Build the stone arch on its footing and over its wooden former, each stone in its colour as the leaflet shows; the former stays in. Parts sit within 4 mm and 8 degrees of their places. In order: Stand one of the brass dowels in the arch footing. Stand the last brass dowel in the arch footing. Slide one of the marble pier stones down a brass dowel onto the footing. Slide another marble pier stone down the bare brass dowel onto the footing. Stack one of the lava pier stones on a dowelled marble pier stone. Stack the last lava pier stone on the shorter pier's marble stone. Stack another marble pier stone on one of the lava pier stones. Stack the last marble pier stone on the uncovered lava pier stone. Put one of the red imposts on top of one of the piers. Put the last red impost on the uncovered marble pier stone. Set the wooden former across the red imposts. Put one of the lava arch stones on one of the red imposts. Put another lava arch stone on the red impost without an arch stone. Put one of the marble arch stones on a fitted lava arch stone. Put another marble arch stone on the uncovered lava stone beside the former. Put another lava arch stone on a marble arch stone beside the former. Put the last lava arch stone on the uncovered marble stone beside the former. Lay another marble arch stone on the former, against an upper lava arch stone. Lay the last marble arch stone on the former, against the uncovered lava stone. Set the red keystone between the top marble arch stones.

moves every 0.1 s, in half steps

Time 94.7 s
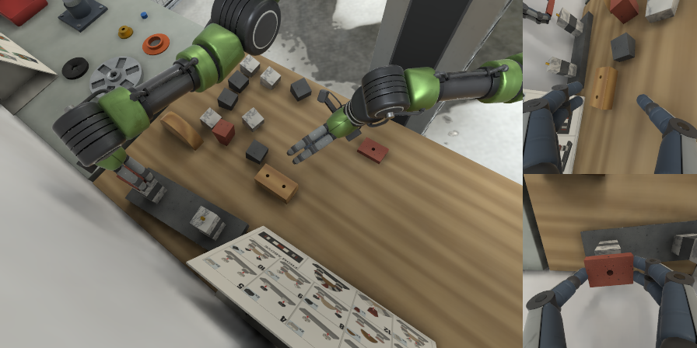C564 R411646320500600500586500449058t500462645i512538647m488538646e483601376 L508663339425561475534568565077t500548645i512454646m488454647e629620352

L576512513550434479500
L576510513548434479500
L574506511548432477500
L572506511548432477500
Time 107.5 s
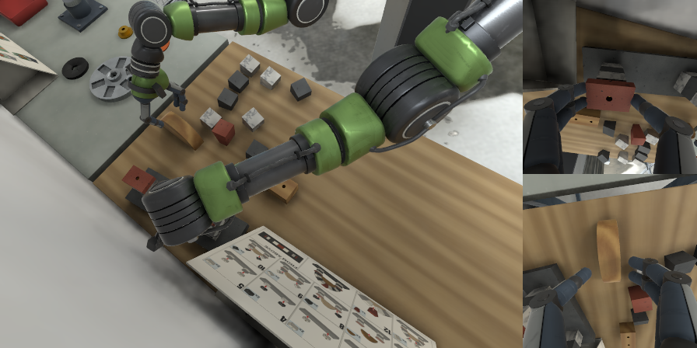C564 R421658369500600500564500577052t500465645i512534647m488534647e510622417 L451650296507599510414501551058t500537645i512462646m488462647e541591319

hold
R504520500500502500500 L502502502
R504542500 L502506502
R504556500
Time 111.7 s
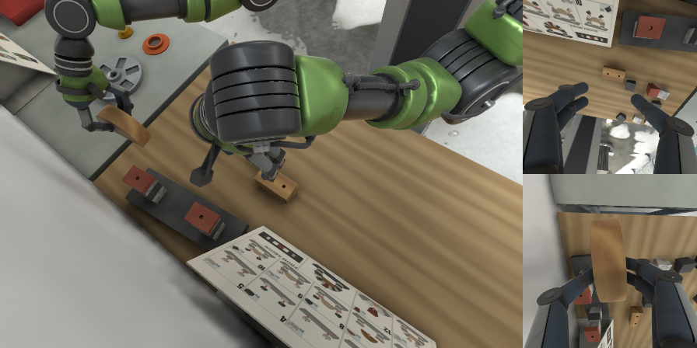C564 R401635351500600500551500586030t500477644i512524646m488524646e486598404 L483607307507599509414501551060t500539645i512462646m488462647e562594327

R504456502e500446500 L504460502e504450502
Rt500519493i500482494 L504476502
hold
hold
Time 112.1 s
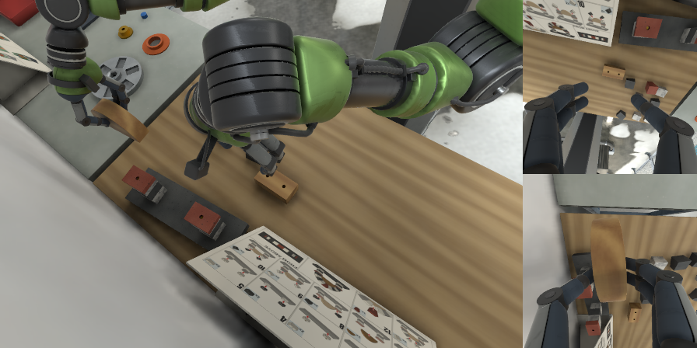C564 R401631351500600500551500586030t500477644i512524646m488524646e487592405 L483603307507599509414502551060t500539645i512462646m488462647e563588328

hold
B500501500
B498507500
B493518500
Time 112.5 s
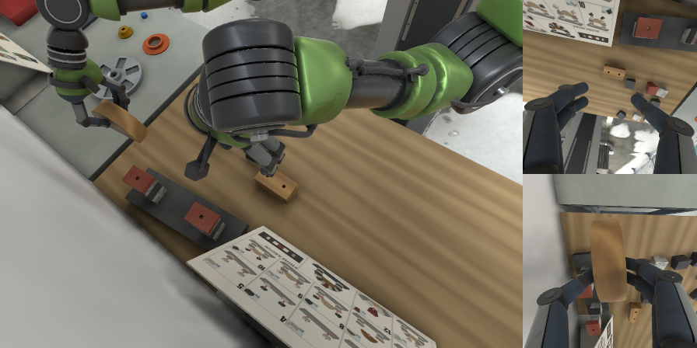C564 R402631351500600499551500586030t500477644i512524646m488524646e488592404 L484603307508599509414502551060t500539645i512462646m488462647e564588327

B488532500
L516496496500498502500 B485543500
B482552500
R510492496 B480557501
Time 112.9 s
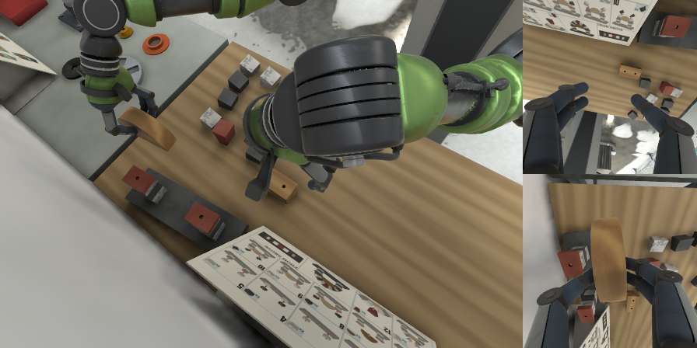C564 R423631343500600500551500586030t500477644i512524646m488524646e505592398 L505603298507599509414501550060t500539645i512462646m488462647e581588320

B479559501
B480556500
B482550500
B485542500
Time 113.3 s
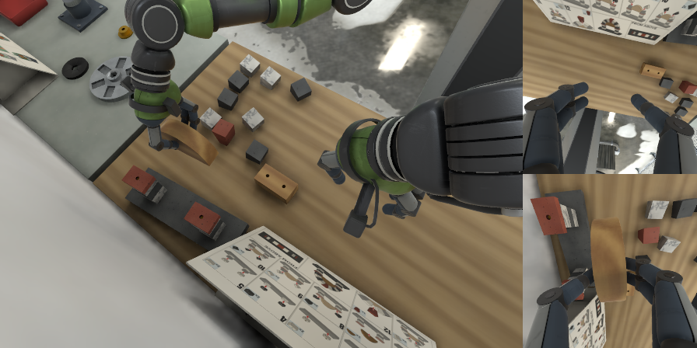C564 R446630333500600500551500586030t500477644i512524646m488524646e528592388 L528603289507599510413501550060t500539645i512462646m488462647e604588311

B489531500
B493518500
hold
hold
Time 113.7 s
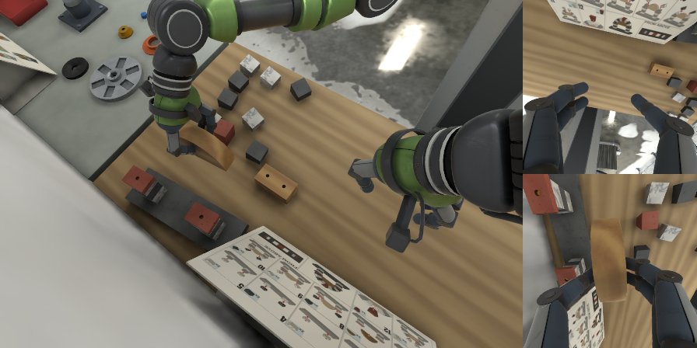C564 R453630330499600500551500586030t500477644i512524646m488524646e537592384 L535603286507599510413501550060t500539645i512462646m488462647e613588307

hold
hold
hold
hold
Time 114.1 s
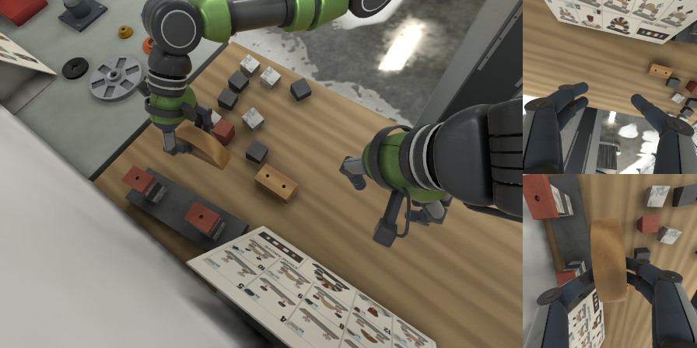C564 R451631331500600500551500586030t500477644i512524646m488524646e537592385 L533603287507599509413502550060t500539645i512462646m488462647e613588308

hold
hold
hold
hold
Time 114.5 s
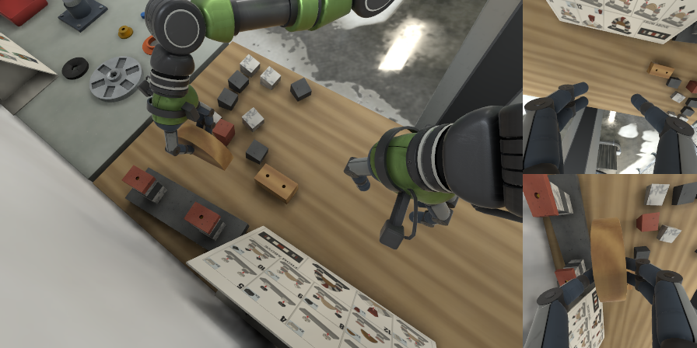C564 R452631331500600500551500586030t500477644i512524646m488524646e537592384 L534603287507599509413501550060t500539645i512462646m488462647e613588308

hold
hold
R482496476
R459498451
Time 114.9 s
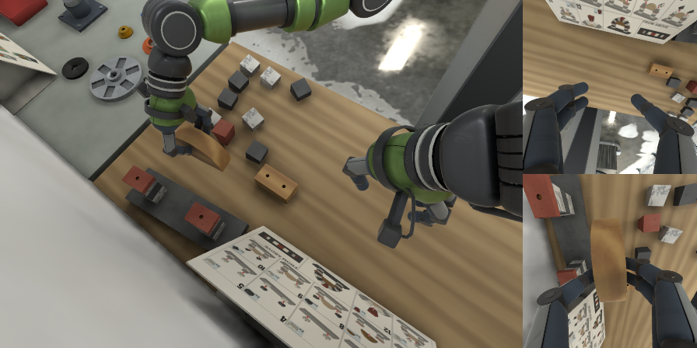C564 R450631329500600500551500586030t500477644i512524646m488524646e536592384 L534603287507599509413501550060t500539645i512462646m488462647e613588308

R433502427
R423506417
R423506419
R433508427
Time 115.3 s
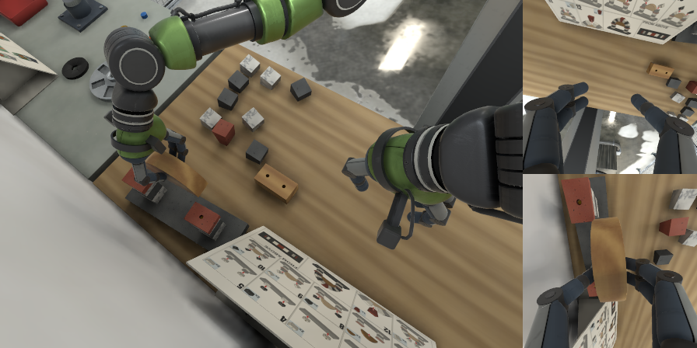C564 R437633316501600500551500586030t500477644i512524646m488524646e523582375 L533603287507599509413501550060t500539645i512462646m488462647e613588308

R451510447
R470514464
R486512480
R494508490
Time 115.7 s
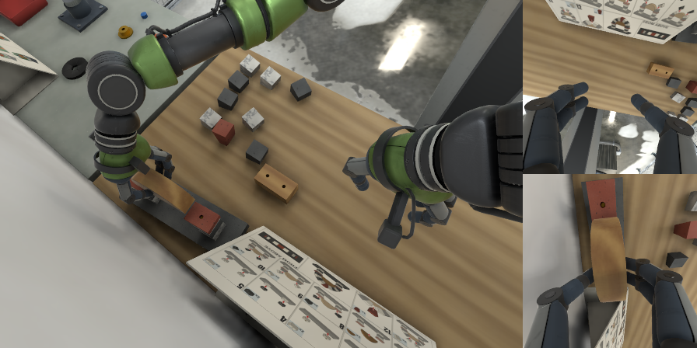C564 R431635309500600500551500586030t500477644i512524646m488524646e515573369 L534603287507599509413501550060t500539645i512462646m488462647e613588308

R498502494t500518494
hold
hold
hold
hold
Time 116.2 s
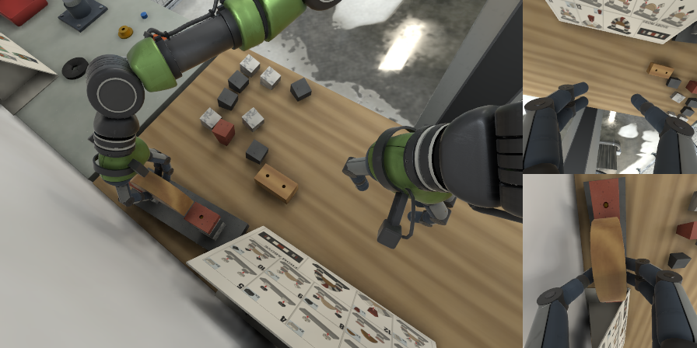C564 R430636309500600500551500586030t500476644i512524646m488524646e514572368 L534603287507599509413501550060t500539645i512462646m488462647e613588308

hold
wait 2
R504506502502502500500
R502514500504502500500
R502516500
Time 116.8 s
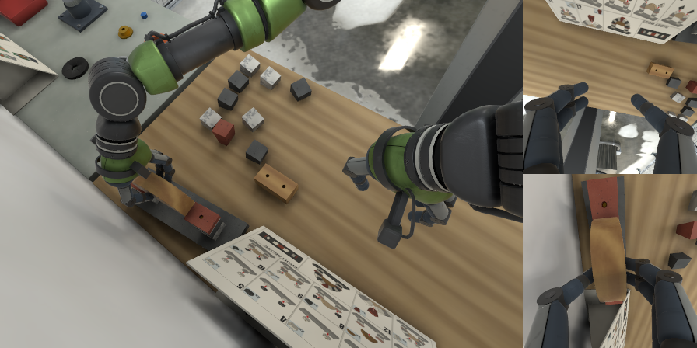C564 R430638309500600501552499586030t500476644i512524646m488524646e514572368 L534603287507599509413501550060t500539645i512462646m488462647e613588308

R502512500502500500500
R504510502
R504508502
hold
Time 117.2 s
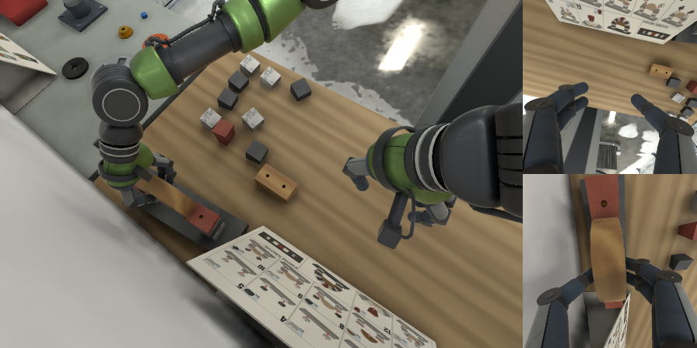C564 R430640309501600502552498586030t500476644i512524646m488524646e513571367 L533603287507599509413501550060t500539645i512462646m488462647e613588308

R504500500t500514496i500486496m500486496
Rt500505499i500495499m500495499
Rt500499500i500501500m500501500
R504500500t500498500i500502500m500502500
Rt500497500i500503500m500503500
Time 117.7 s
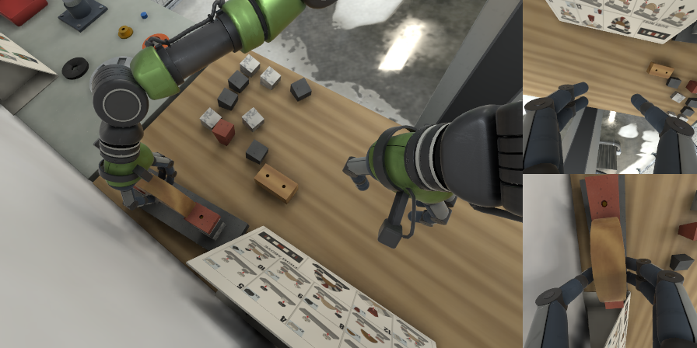C564 R430640309500600501552499586035t500474645i512526646m488526646e513571367 L534603287507599509413501550060t500539645i512462646m488462647e613588308

Rt500496500i500504500m500504500
Rt500492500i500508500m500508500
hold
R504496502t500495501
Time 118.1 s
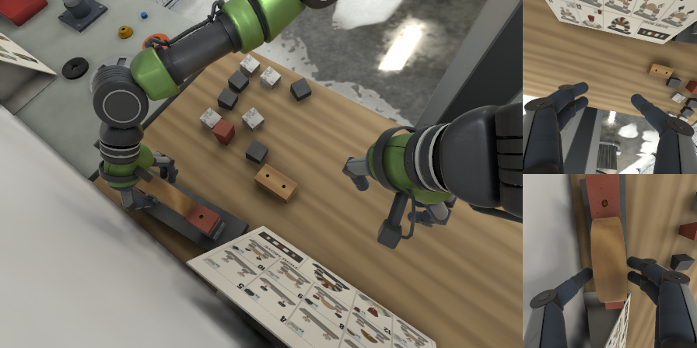C564 R430640309500600501552499586049t500467645i512533646m488533647e513571367 L533603287507599509413501550060t500539645i512462646m488462647e613588308

hold
hold
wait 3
R504472500
R506448502t500497500i500503500m500503500
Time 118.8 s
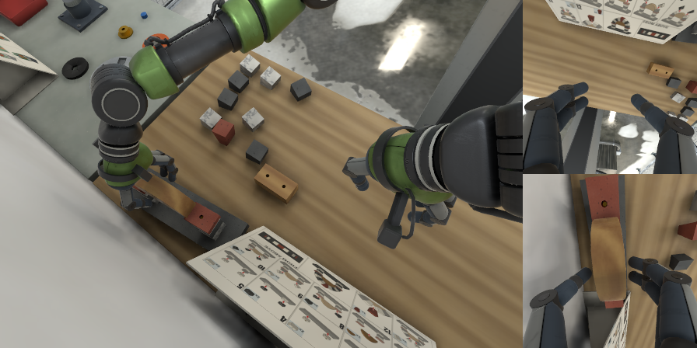C564 R430638309500600501552499586052t500465646i512534646m488534646e513571367 L533603287507599509413501550060t500539645i512462646m488462647e613588308

R510428504498500506500
R518428508498502512500
R530446516496502520500
R546470525494504526500
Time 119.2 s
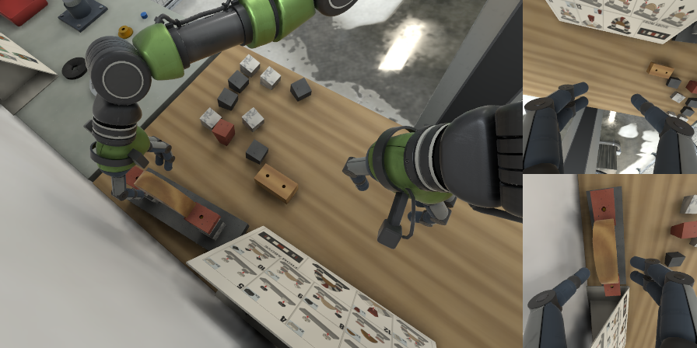C564 R433628310493600500552504585057t500463646i512536646m488536646e519577370 L534603287507599509413501550060t500539645i512462646m488462647e613588308

R562490537492504530500
R577500547492504532500
R595510559496504534500
R607520571500506534500
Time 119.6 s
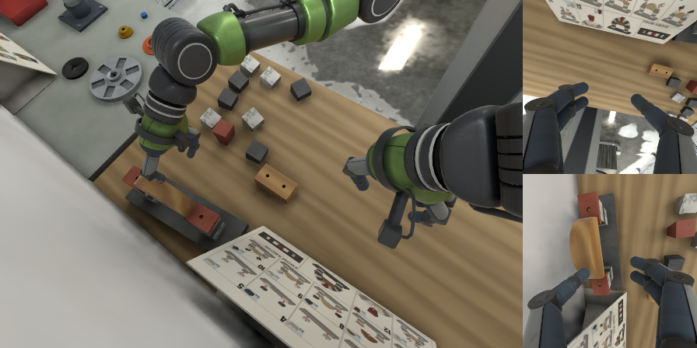C564 R445628318474596497552517583057t500462646i512537646m488537646e538591380 L534603287507599509413501550060t500539645i512462646m488462647e613588308

R615534579506506530500
R615544583510506526500
R611556583516504522500
R605566583520502518500
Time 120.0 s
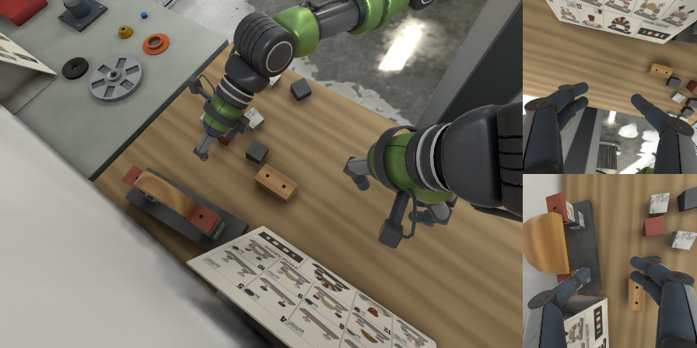C564 R464636332460591503552520583057t500462646i512537646m488537646e562600394 L534603287507599509413501550060t500539645i512462646m488462647e613588308

R593580579524502514500
R577594575528500508500
R553606561530500504500
R531612548530500498500
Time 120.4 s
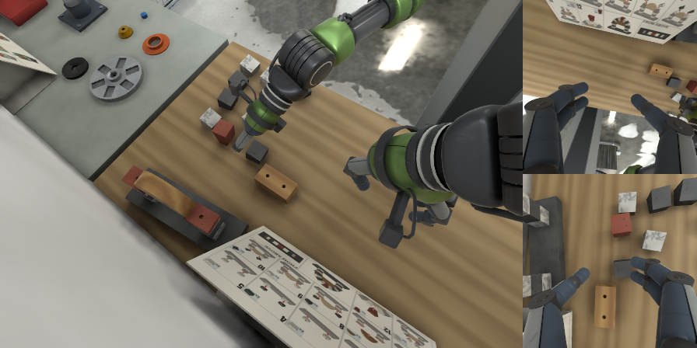C564 R475652344456588518552509585057t500462646i512537646m488537646e575601405 L534603287507599509413501550060t500539645i512462646m488462647e613588308

R514598530524500498500
R506576516
R504546508508500498500
R504526504
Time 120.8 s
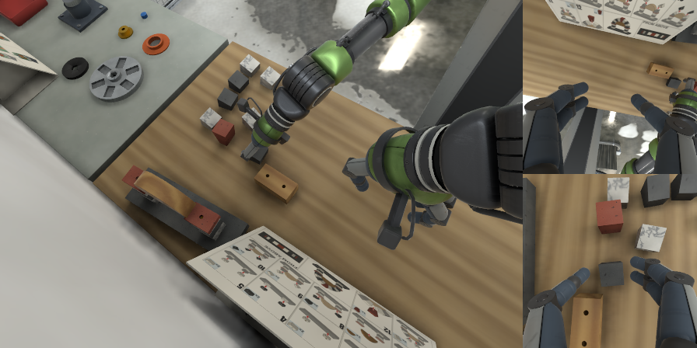C564 R476665347457587526552500586057t500462646i512537646m488537646e574601404 L533603287507599509413501550060t500539645i512462646m488462647e613588308

hold
hold
hold
hold
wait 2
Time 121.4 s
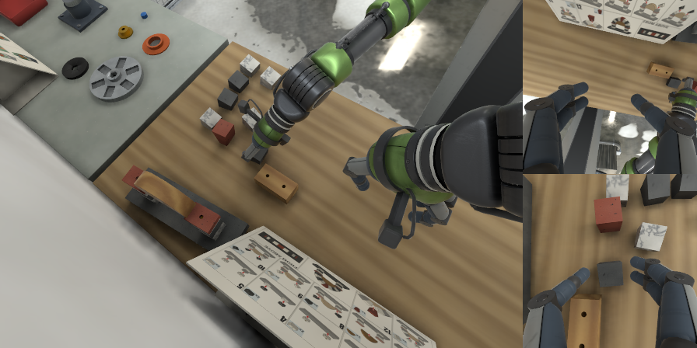C564 R476666348457587526552500586057t500462646i512537646m488537646e574601404 L534603287507599509413501550060t500539645i512462646m488462647e613588308

hold
R504518500
R506538498500498500500
R506552498
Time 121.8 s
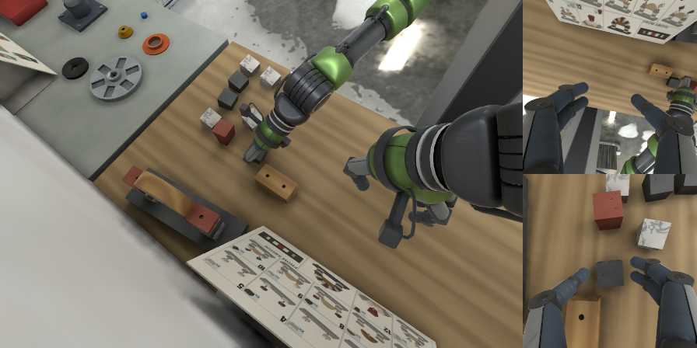C564 R477669347457587526551500586057t500462646i512537646m488537646e574601403 L534603287507599509413501550060t500539645i512462646m488462647e613588308

R504552498t500504500i500496500m500496500
R502542500t500512500i500488500m500488500
R502530500t500512500m500488500
R502516500t500504499i500497500m500497500
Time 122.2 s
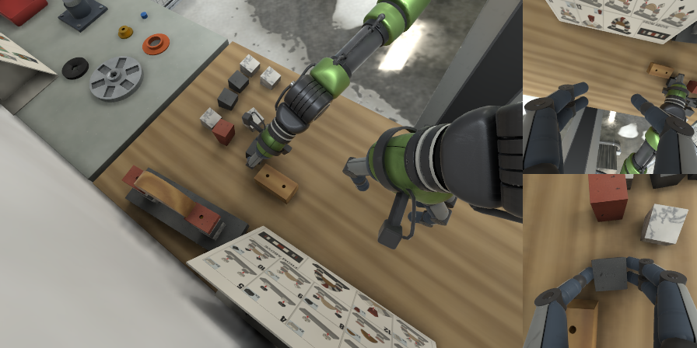C564 R477676347457587526551500586041t500471646i512529647m488529647e572601402 L534603287507599509413501550060t500539645i512462646m488462647e613588308

Rt500509497i500493498m500493498
Rt500518493i500487496m500487496
R502502502t500522492i500483495m500483495
hold
Rt500521493i500482495m500482495
hold
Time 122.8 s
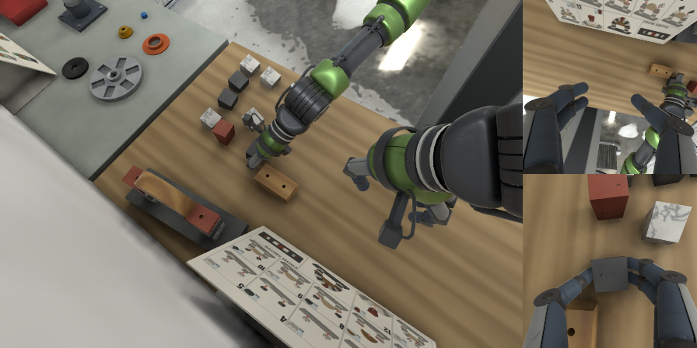C564 R477677347457587526551500586038t500473644i512528646m488528646e572601402 L534603287507599509413501550060t500539645i512462646m488462647e613588308

hold
R500472500498500502500
R492440498498500504500
R470404492494502510500
R448384487492502514500
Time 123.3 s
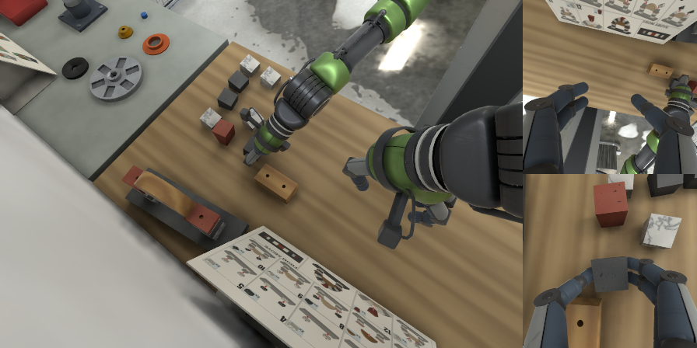C564 R475670347456586525551502586038t500473644i512528646m488528646e573601403 L534603287507599509413501550060t500539645i512462646m488462647e613588308

R428378481490504518500
R412380477490504518500
R402390473490504516500
R392396469492504516500
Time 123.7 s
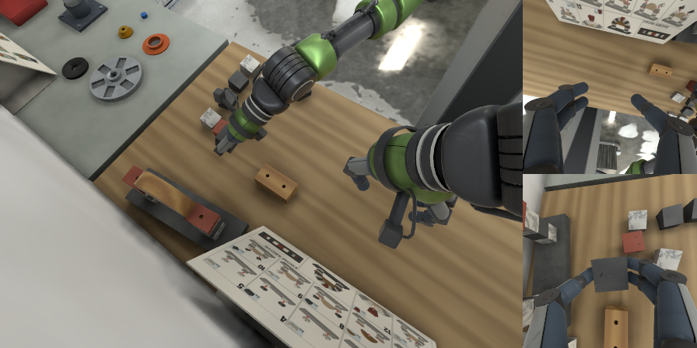C564 R461650343448583521552512584038t500473644i512528646m488528646e568601399 L534603287507599509413501550060t500539645i512462646m488462647e613588308

R384404468494502512500
R380412466496502510500
R374422464500502504500
R371432462502502500500
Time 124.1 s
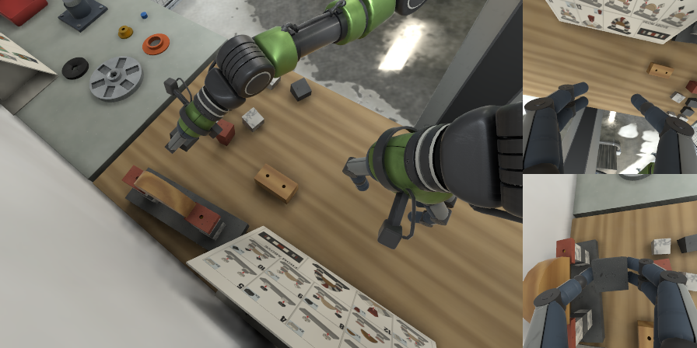C564 R440635337444580520553517583038t500473644i512528646m488528646e553598389 L534603287507599509413501550060t500539645i512462646m488462647e613588308

R371446458506502494500
R375464456508500488500
R391488455510498484500
R413512457508496482500
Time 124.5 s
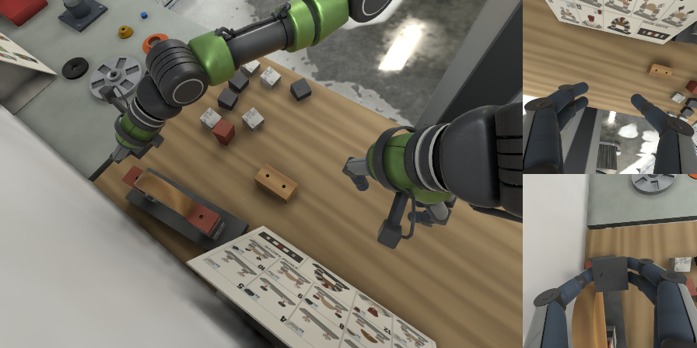C564 R418629330449582524554510583038t500473644i512528646m488528646e531587377 L533603287507599509413501550060t500539645i512462646m488462647e613588308

R440534463506496484500
R460546469506494486500
R482552474504496490500
R498550478502496494500
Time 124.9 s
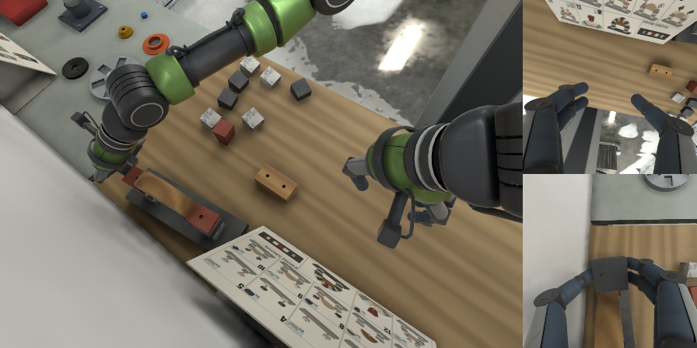C564 R409637324456586526553501585038t500473644i512528646m488528646e517575369 L533603287507599509413501550060t500539645i512462646m488462647e613588308

R508538486500498496500
R508520492
hold
hold
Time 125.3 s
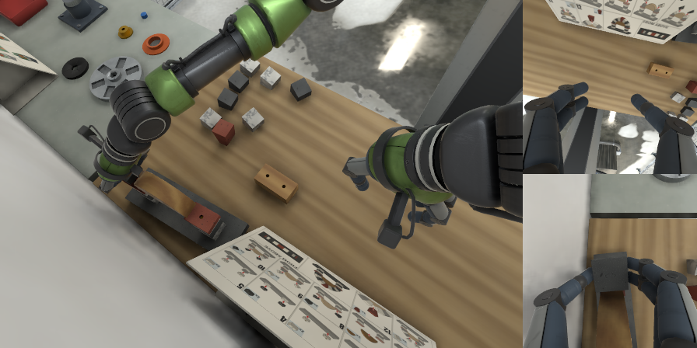C564 R409642322457587526552500585038t500473644i512528646m488528646e514571367 L534603287507599509413501550060t500539645i512462646m488462647e613588308

R504498500
hold
hold
Rt500520494
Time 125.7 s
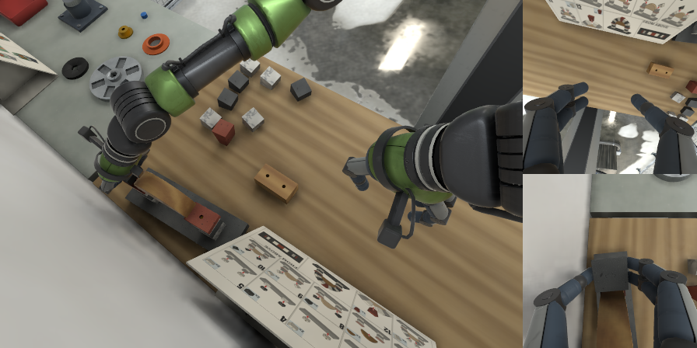C564 R409642322457587526552500585038t500473644i512528646m488528646e514571366 L533603287507599509413501550060t500539645i512462646m488462647e613588308

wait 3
R506494502
hold
R506494502
hold
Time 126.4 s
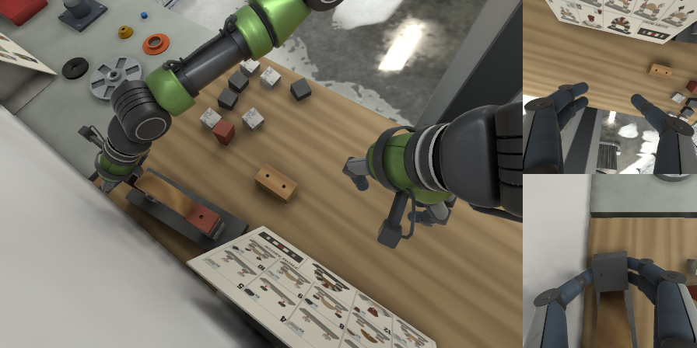C564 R409642322457587526552501585038t500473644i512528646m488528646e514572367 L534603287507599509413501550060t500539645i512462646m488462647e613588308

hold
R508500498502500502500
R510506496506500502500
R512510494506500502500
